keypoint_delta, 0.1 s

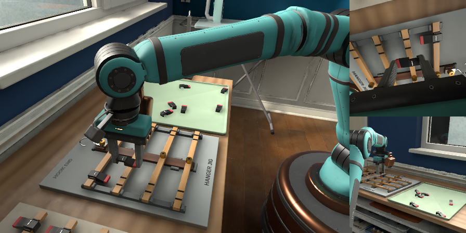R -96 388 401, 0 100 0, -98 0 21, 49. Base. Camera 467, 2 55 84, 100 -4 0

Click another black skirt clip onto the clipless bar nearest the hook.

R501517472491499501511500499 B500500500
